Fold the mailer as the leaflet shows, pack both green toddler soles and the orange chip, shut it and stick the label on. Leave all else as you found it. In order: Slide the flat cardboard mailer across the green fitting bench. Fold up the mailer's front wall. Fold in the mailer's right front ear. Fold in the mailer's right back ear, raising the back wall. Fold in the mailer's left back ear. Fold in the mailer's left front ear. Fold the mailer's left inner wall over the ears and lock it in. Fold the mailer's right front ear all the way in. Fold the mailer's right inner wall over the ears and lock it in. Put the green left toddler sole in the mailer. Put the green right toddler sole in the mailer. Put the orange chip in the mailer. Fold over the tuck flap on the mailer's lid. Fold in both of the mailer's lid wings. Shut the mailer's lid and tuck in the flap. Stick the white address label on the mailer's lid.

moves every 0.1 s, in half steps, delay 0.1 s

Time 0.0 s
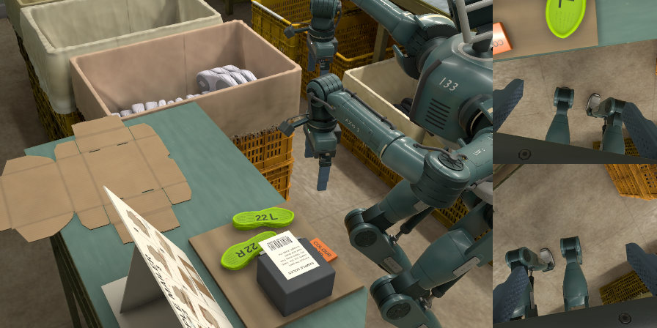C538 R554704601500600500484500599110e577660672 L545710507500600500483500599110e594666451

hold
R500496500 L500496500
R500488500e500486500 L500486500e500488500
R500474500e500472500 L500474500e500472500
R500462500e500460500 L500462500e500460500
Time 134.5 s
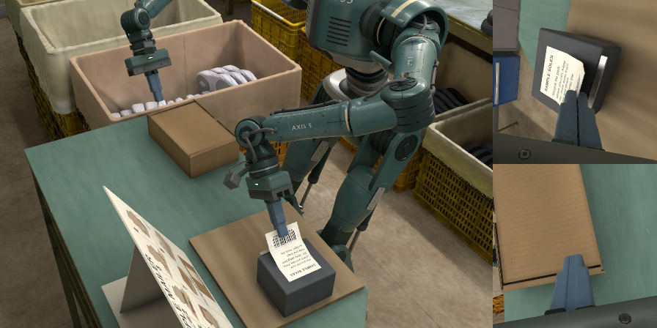C538 R447712583529587459419500442000e466651670 L526708455530581449459559569000e579638470

L509450485
L508442484
L507436486e518472500
L506438487e513470501
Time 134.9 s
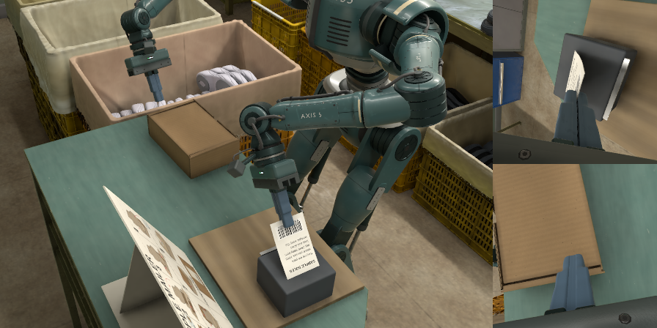C538 R447712583529587459419500442000e466651670 L528696452530581449459559570000e583633469

L506460492
hold
hold
hold
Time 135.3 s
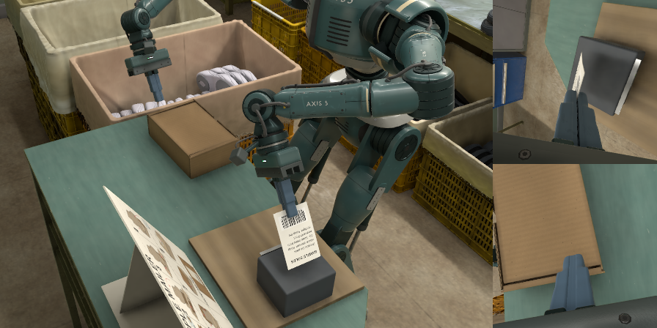C538 R447712583529587459419500442000e466651670 L529691451530581449459559570000e585631470

L483498536515512509500
L466498572533526520500
L458496589539532525500
L460498589542532524500
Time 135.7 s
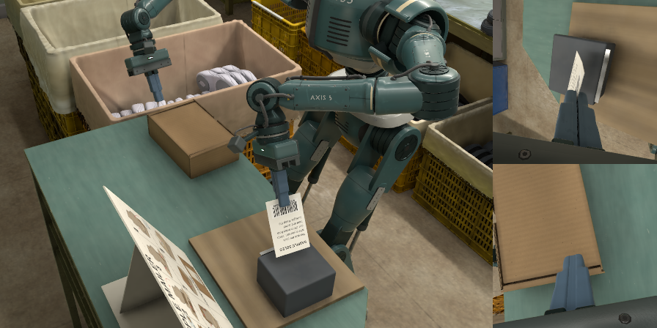C538 R447712583529587459419500442000e466651670 L523691462513591462464540584000e588631469

L457500590540534523500e521504497
L457500592535534525500e514504498
L454500598522536524500e498504499
L454504602508536521500e479502501
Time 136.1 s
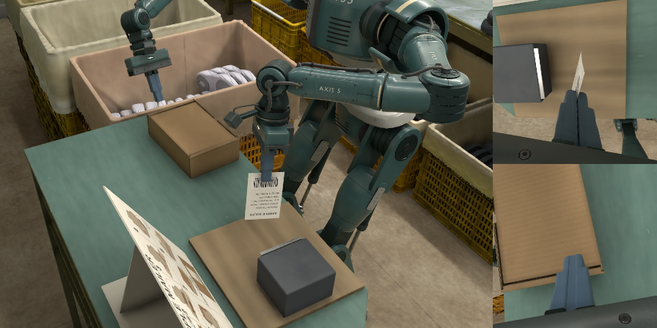C538 R447711583529587459419500442000e466651670 L514690482490598484483514597000e590632469

L453508604492536521500e457498506
L454508602482534520500e442494510
L454510602475534519500e423492519
L451510603474532519500e408492527
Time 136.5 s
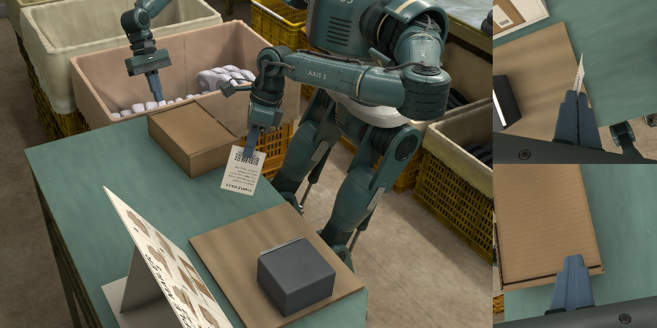C538 R447712583529587459419500442000e466651670 L504692503471593478506525597000e578631471

L452510601472532518500e398492538
L454510602469530514500
L454510602467530513500
L452508601467530513500
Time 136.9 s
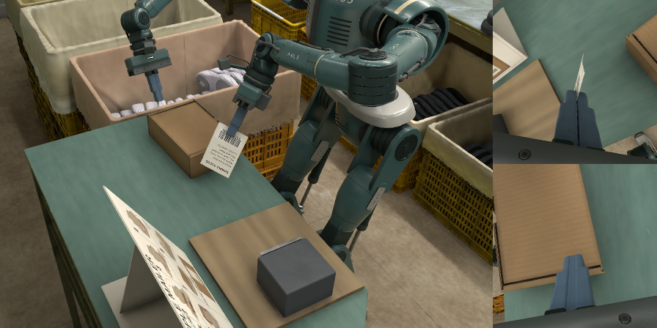C538 R447712583529587459419500442000e466651670 L493694525455583466523547585000e555630482

L452510601466528515500e391498595
L454510602465526514500e397498606
L454512602464526512500e407504622
L454514602463524509500
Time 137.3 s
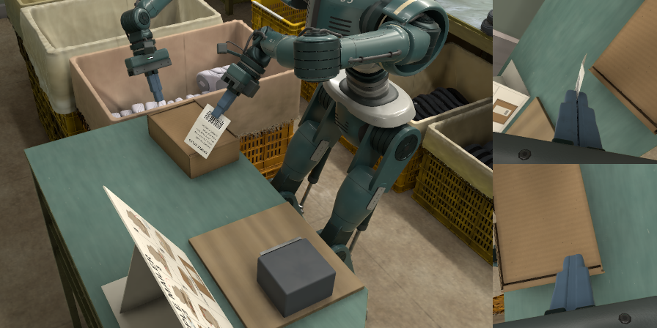C538 R447712583529587459419500442000e466651670 L483696546441568456532569565000e533630504

L454514602460522510500
L454514602458520509500
L454516602458520509500
L455518596463520509500e477544611
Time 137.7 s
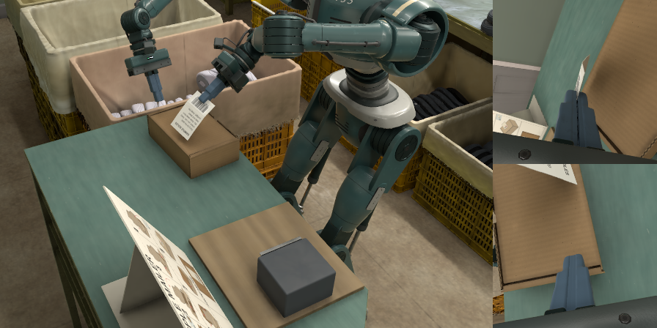C538 R447712583529587459419500442000e466651670 L473699567430549448535587536000e521635532

L468526558478514505500e489562557
L483538518e498564508
L496542498e502556492
L504538502e504554491
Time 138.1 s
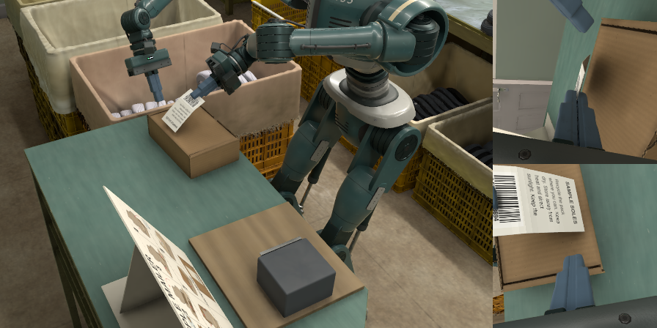C538 R447712583529587459419500442000e466651670 L468706574426542447535591525000e520647539

L510534507e506552492
R504502495 L512532508e507554499
R519508474 L512532508e509554500
R537516449 L512532508e511552501
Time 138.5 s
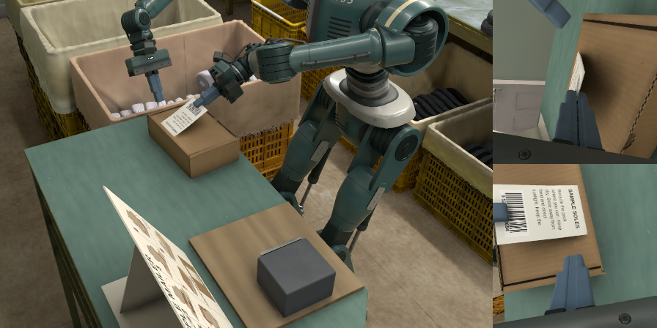C538 R449712581529587459419500442000e466651669 L471713576426543448535590525000e522658538

R550520437 L513532506e513552501
R549522439 L510530507e513546501
R534526456 L506520505
R518532475
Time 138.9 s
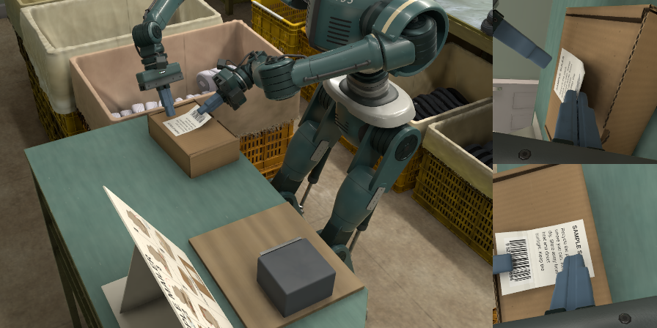C538 R458717569529587459419500442000e464654661 L473719577426543448535590525000e524667538

R506534492
R504532497
R500520500
hold
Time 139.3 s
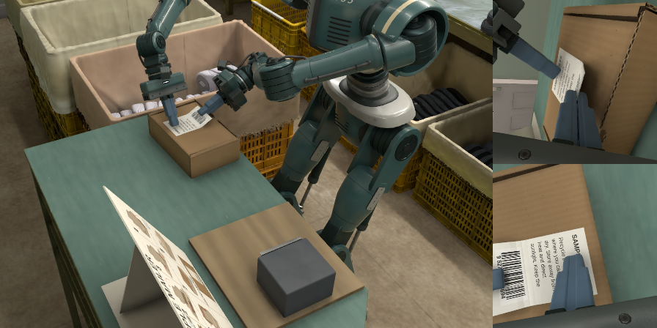C538 R459721568529586458419499442000e464656660 L473720577426543448535590524000e524667538

hold
L500494500500500500513
L503490504
L515486511
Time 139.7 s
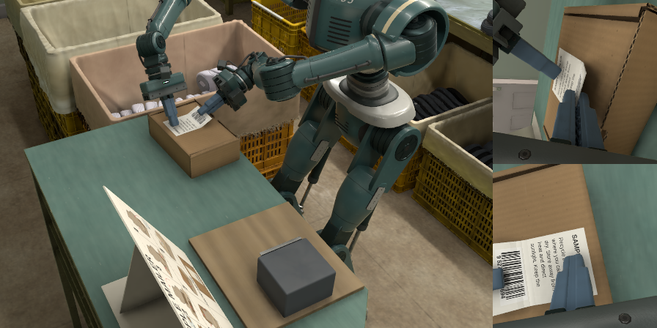C538 R459721568529586459419500442000e464656660 L473719577426542447535591524011e524667538

L527486522
L536486528
L526490519500500500487
L504498502502500496500
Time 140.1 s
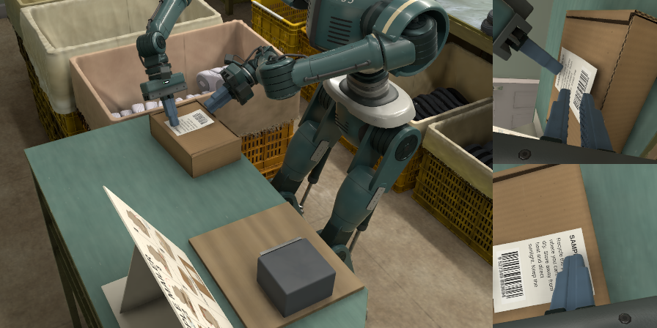C538 R459721568529586458419499442000e464656660 L479716582426542448535591524008e524667541

L482506487505500494500
L474518481506500492500
L480526486507500490500
L488534492507500490500
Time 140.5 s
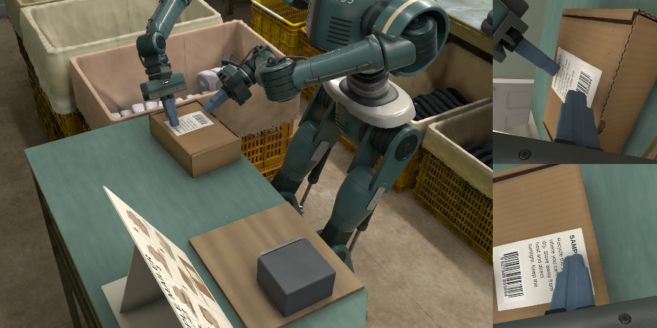C538 R459721568529586458419499442000e464656660 L475719579429548450540587528000e524668537

L493534497507500490500
L496524498
R501518503 L498520499
hold
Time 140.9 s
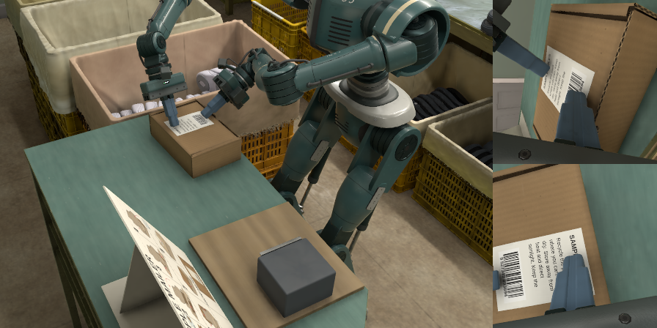C538 R459721567529586458419499442000e464656660 L475721579430551450542586530000e525669537

hold
R501514503
R504510502504500497500 L498520499
R516510512507500494500
R530510521510500489500
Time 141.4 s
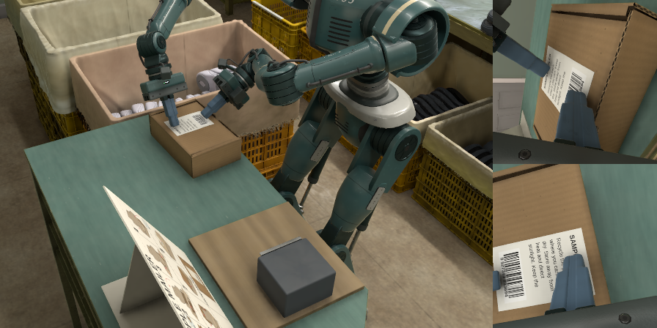C538 R460721568529587460418500442000e464656660 L475721579430551450541586530000e525669537

R537512529511498485500
R539512530510498483500e502496510
R541512530512498484500
R537512529511500485500
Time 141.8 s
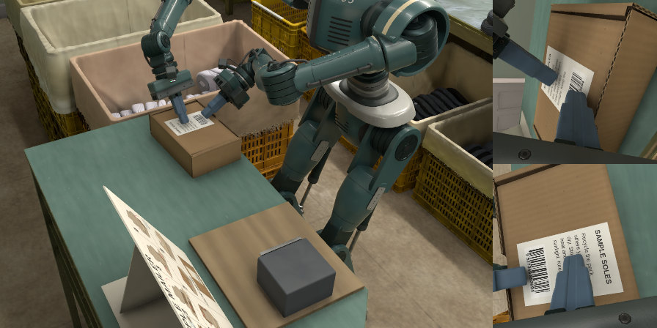C538 R467721573537586465419511442000e464655662 L475721579430551450541586530000e525669537

R527512522510500489500
hold
hold
hold
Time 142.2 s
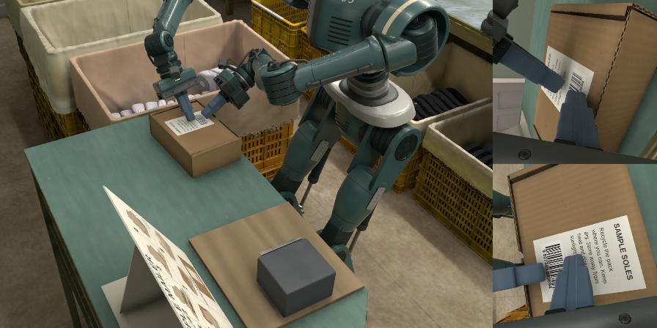C538 R469721575539586467419515443000e465655663 L475721579430551450541586530000e525669537

R501484507 L500492500
R495460511502498496516 L505464498503500495512
R483444518501500498500 L513440486e492464474
R476446533501500498529 L524434476500500500527
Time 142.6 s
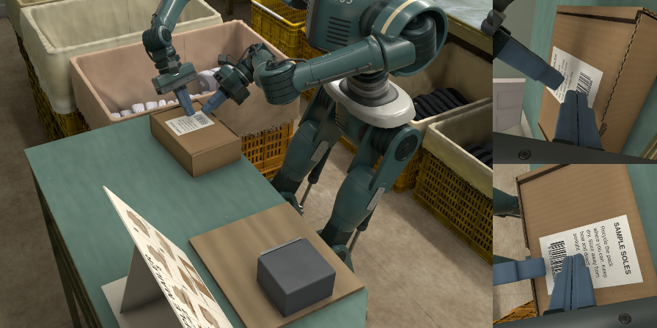C538 R468715577541585468420517443008e465652665 L476715578431553451543585531008e524665534

R472454540 L529442467
R471460542500500500526 L529450463500500500524
R471462542 L530454461
R473462543500500500521 L530454461500500500520
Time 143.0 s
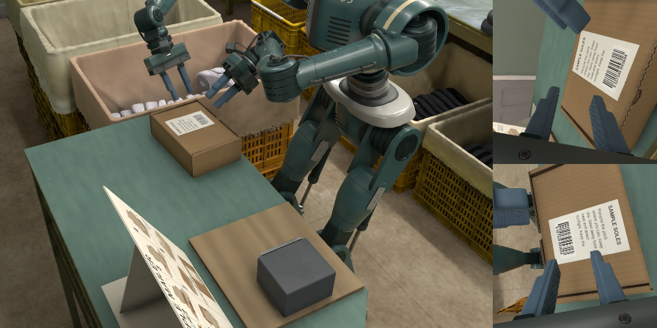C538 R462705586541586468420517443043e467649672 L483703571431553451543585531041e524659525

R473464543 L530456461e504460462
R473464543500500500518e510480525 L528456460498498499520e502444468
R473464543 L528454460e504436469
R475466539 L528458464e507440472
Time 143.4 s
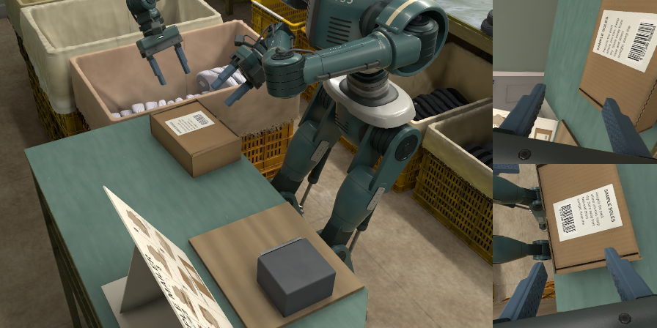C538 R456698595541586468420517443070e469645678 L489693563431553451543585531070e525649517

R484478524501500498500 L517474477e505458480
R494492508 L506492492500500500500e503484495
Le500498500
hold
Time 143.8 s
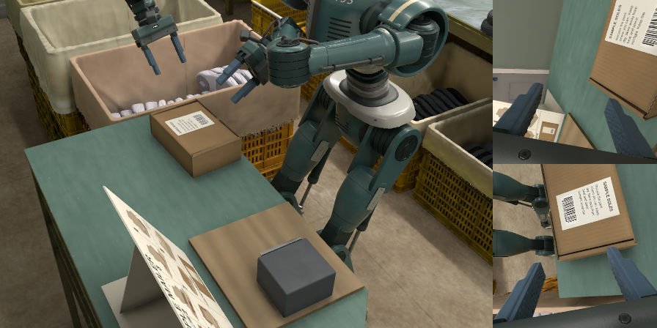C538 R454695598541585468420518443070e470644679 L491690560431553451543585531070e526643514

R500502500 L500502500
hold
hold
hold
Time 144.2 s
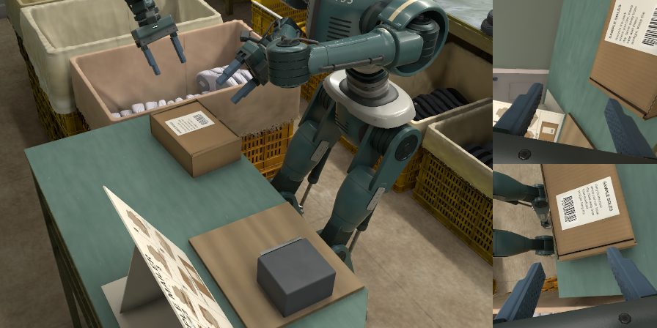C538 R454695598541585468420518443070e470644679 L491690560431553451543585531070e526643514

hold
hold
hold
hold
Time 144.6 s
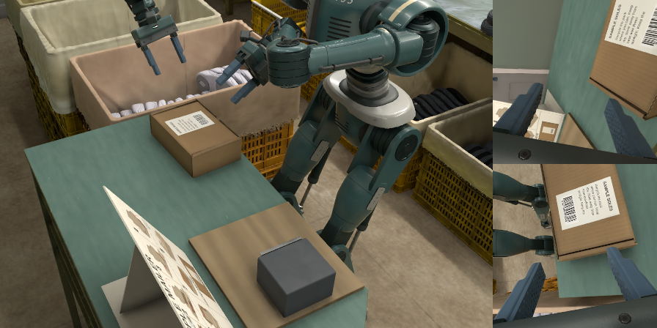C538 R454695598541585468420518443070e470644679 L491690560431553451543585531070e526643514

done
